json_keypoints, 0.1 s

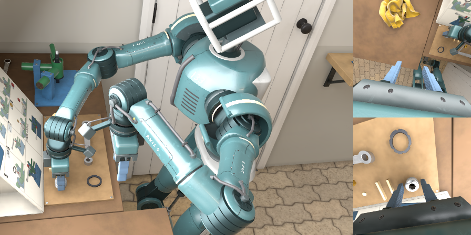R 487 79 23, -1 0 -100, 0 100 0, 45. L 355 280 294, 0 0 -100, 1 -100 0, 56. Base. Camera 496 950 1040, -27 -72 -64, -96 22 16
{"right": {"points": [488.4, 79.8, 142.7, 487.4, 47.1, 22.8, 487.1, 111.7, 22.7]}, "left": {"points": [355.1, 280.3, 413.7, 355.8, 242.3, 293.8, 355.1, 317.8, 293.6]}, "base": [0.0, 0.0, 0.000]}

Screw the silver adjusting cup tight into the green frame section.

{"right": {"points": [488.3, 79.8, 142.7, 487.3, 67.1, 22.8, 487.2, 91.7, 22.7]}, "base": [-0.1, -0.1, 0.000]}
